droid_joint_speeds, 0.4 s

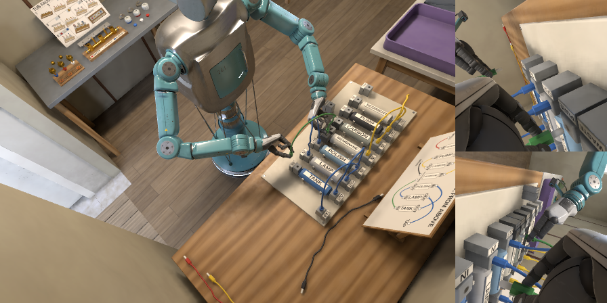R joints 46 46 -60 102 66 -21 -79, 559 -116 144, 85 16 -50, -16 99 3, 2, tips 15 35 124, 16 60 125, 6 45 63. L joints 45 34 -59 86 77 -17 -102, 598 89 104, 89 -16 -43, 18 98 1, 4, tips 17 -32 124, 17 -57 125, 7 -45 62. Torso joints 359. Base. Camera 868 -521 1147, -45 21 -87, 70 68 -20

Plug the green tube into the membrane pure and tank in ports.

[0.00, 0.00, 0.00, 0.00, 0.00, 0.00, 0.00, 1.00, 0.000, 0.000, 0.000, 0.000, 0.000, 0.000, 0.000, 0.000, 0.000, -0.02, -0.02, -0.03, -0.08, 0.21, 0.07, -0.24, 1.00, 0.000, 0.000, 0.000, 0.000, 0.000, 0.000, 0.000, 0.000, 0.000, 0.000, 0.000, 0.000, 0.000]
